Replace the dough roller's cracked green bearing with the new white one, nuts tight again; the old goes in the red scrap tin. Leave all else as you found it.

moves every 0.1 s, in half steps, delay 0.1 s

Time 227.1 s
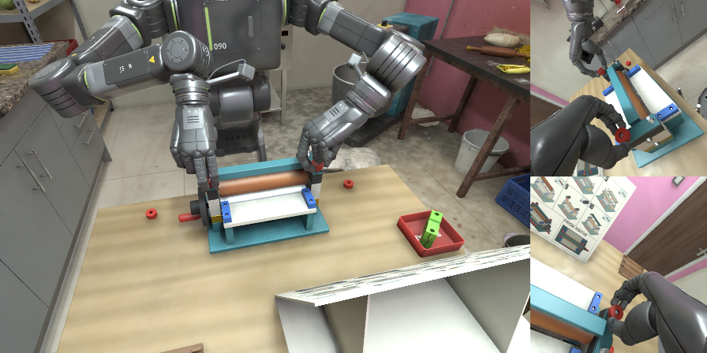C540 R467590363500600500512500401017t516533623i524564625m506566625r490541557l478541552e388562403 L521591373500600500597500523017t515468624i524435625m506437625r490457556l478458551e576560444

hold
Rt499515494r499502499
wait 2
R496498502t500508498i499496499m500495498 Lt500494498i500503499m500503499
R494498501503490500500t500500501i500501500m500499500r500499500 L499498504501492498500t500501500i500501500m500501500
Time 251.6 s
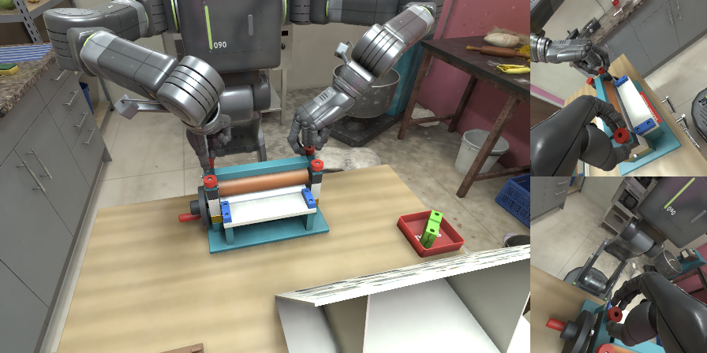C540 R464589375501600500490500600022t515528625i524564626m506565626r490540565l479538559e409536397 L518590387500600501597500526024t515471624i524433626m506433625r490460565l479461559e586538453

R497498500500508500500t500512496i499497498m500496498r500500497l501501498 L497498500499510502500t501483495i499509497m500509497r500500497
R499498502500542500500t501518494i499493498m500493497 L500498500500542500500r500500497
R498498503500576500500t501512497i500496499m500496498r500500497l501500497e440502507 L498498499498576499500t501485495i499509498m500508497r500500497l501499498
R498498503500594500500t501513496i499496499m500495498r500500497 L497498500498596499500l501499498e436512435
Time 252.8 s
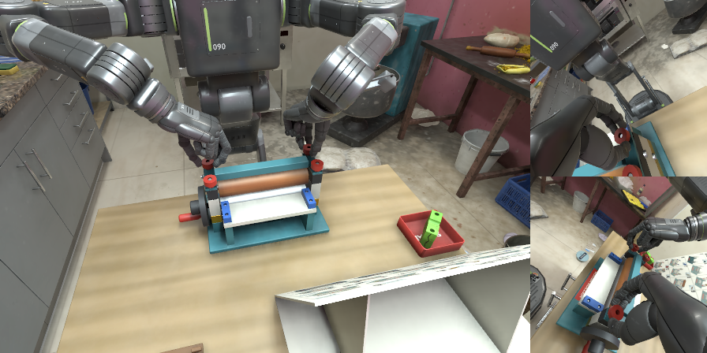C540 R463590375500600501598499518018t515532624i524565625m506567626r490541559l478540553e374532407 L517590386500600500533500406018t517469623i524435625m506436625r491459557l479460552e556539429

R503500500499422502500t500498500i500501500m500500499 L503498502500422500500
R503500500499402502500i500500499m500500499 L505498504500402500500
R502500501500398500500e592516464 L504500505500398500500e583502552
R502498504500398500500 L502496507500398500500
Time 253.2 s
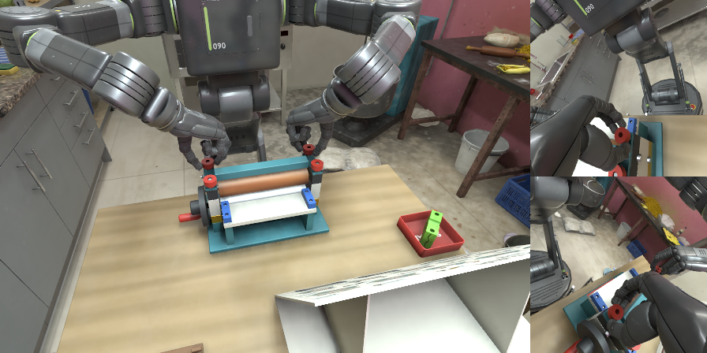C540 R463590374500600500573500569022t515530624i524567625m506568625r490540560l478539554e384536402 L518590386500600500579500439022t516470623i524433625m506434625r491460558l478460553e566539435

R499496504499400502500i499498500e598502476 L501496506499398502500m500501500e577488568
R500498503499400502500i500499500m500499500 L499496504499398502500
R502498501499404502500t500498501i500501501m500499501r500500506l501500506e590494490 L499496504499404502500t499503501i499501501m500501501r499500508l500501507
R500498503499442502500i500498501m500497501 L499496504499442502500t499503501i499504501m500503501
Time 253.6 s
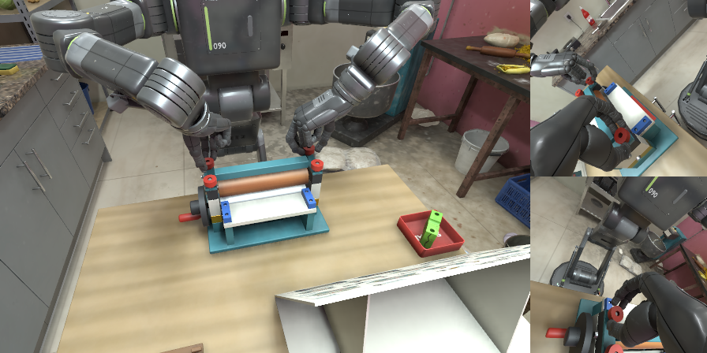C540 R463590375501600500506500600022t515529624i523566625m507567624r490540560l478539554e404537397 L518590387501600501600499509022t516470623i524433625m506434625r491460558l478460553e582536449

Rt500499500m500496500 Li500504500m500499500
R497500500499500502500t500506499i500499500m500498500l500500501 Lt500494499i500503499m500504499r500500501l501500501
R497500500500510500500t501515496i500496498m499495498r500500498l500500498 L497500500500510500500t501486496i499506497m500507496r500500497l501500497
R497500500500542500500t502521494i499492497m499492497r500500497 L500500500500542500500t501481494i498508497m500510496e479512474
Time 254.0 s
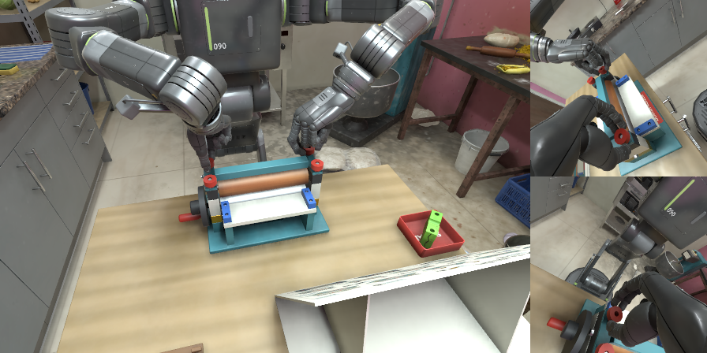C540 R464590375500600500491500600020t515529624i523564625m507565625r490540566l479539560e410536397 L518590387500600500597500525020t516470624i524435625m506434625r490460565l479461559e586534453

R496500502500576500500t502520493i499492497m499491496r500500497l501500497 L500498500498578499500t500490497i499505498m500505498r500500497
R496498502500596500500t502519494m500491496r500500497e416502512 L497498500498596499500m500506498r500500497l501500498e441520436
R496498502500602500500r500500497l501501498 L497498500500602500500t499489497i499507498m499507497l501499498
R496498505500600500500r500500497l501500498e405494526 L499498502500600500500t499487496i499508498m499508497r500500497l501499498e421504436
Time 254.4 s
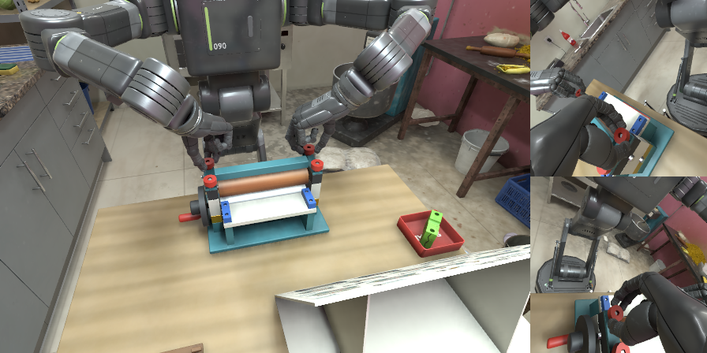C540 R463590375499600500546500589017t514532624i524563624m506564625r490540562l479539556e399537398 L518590386500600500595500468018t517468623i524435625m506435625r490460561l479461556e578538444

R498498503498600499500r500500497l500500498 L499498502500600500500t500486495r500499497l500500498
R498498503498602499500e415480536 L499498502500604497500t500485495i499509498m500509497l500500498
R498496503500594497500t503513496i499494498m500492497l500500499 L498498503500594497500t500489497i499507499m500507498
R498496503500560497500t501504499i499498499m500497499r500500501 L498496503501560498500t500496499i500502499m500502499r500500501l500500501
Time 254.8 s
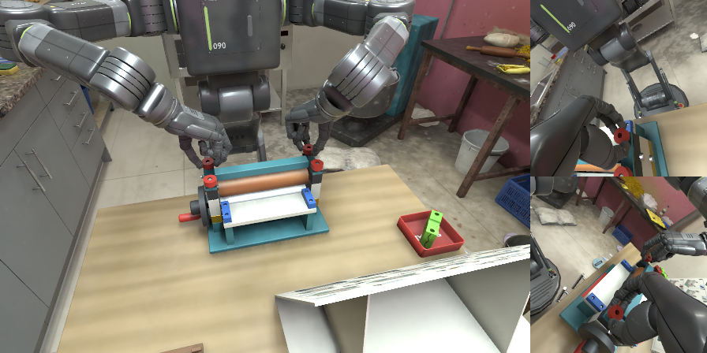C540 R463590375499600500594501533017t514533624i524564624m506565625r490540559l479540554e379534404 L518590386500600499547500412017t516468623i524436625m505435625r490459558l479460553e562539432

R499498502498514499500t500499500i499500500m500499500l501500501 L500498503501512498500t499500500i500499500m500499500
R502498501499462502500t500498500i500501500m500500499e526510485 L503498502500462500500t499501500i500498500m500498500e524498511
R502498501499420502500t500497500i500501500m500501500 L503498502500422500500m500498500
R502498501500402500500e576520465 L503498502500404500500m500499500
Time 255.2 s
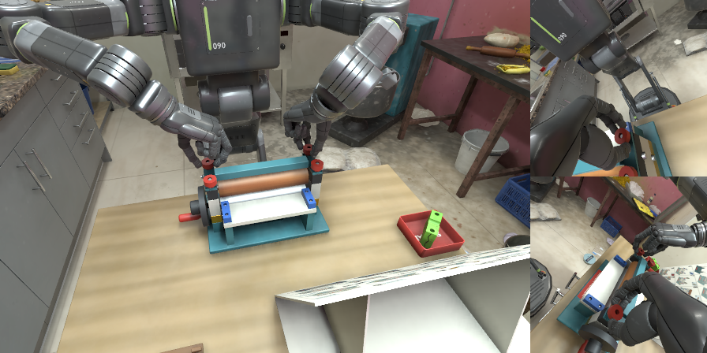C540 R463590375500600500593500537021t514531624i524566625m506567625r490540560l479540555e376533406 L518590386500600500551500414021t516470624i524434625m505434625r490459559l478460554e558538430

R502498501500400500500 L502498504500400500500e584496555
R502498504500398500500 L501496506500398500500t501499499m500501500
R502498504500398500500m500500499e601506475 L501496506499398502500
R500498503499398502500i500499500 L501496506499398502500i499500499
